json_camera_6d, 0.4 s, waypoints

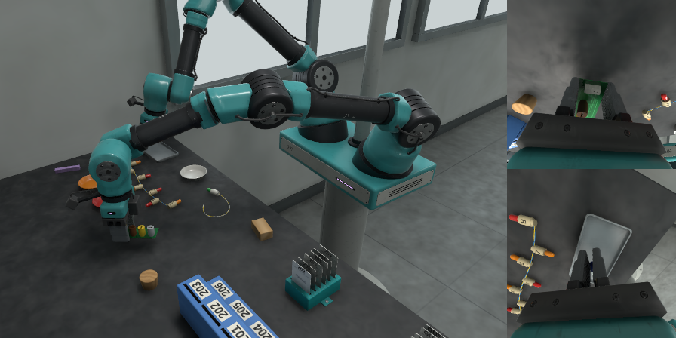R -347 -108 1428, -23 79 56, 33 -48 81, 9. L -316 149 1012, -1 86 51, 1 -51 86, 39. Camera 693, 0 -86 -51
{"right": {"position": [-0.347, -0.108, 1.428], "rotation": [-0.917, -0.369, 0.153, 0.329, -0.483, 0.811], "gripper": 0.009}, "left": {"position": [-0.316, 0.149, 1.012], "rotation": [-1.000, -0.013, 0.007, 0.012, -0.507, 0.862], "gripper": 0.039}}

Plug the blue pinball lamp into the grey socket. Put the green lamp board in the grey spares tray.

{"right": {"position": [-0.348, -0.118, 1.421], "rotation": [-0.917, -0.368, 0.152, 0.329, -0.485, 0.810], "gripper": 0.006}, "left": {"position": [-0.316, 0.139, 1.006], "rotation": [-1.000, -0.012, 0.008, 0.013, -0.507, 0.862], "gripper": 0.029}}
